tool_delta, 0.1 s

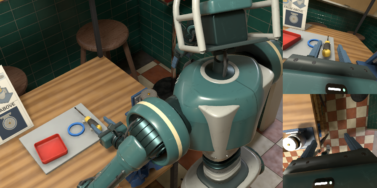R 129 978 1238, -20 96 19, 70 0 72, 90. L -225 1088 978, -64 10 76, 76 0 65, 52. Base. Camera 1172, -3 69 72, 100 5 0

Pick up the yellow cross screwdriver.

L486499511 B500500500
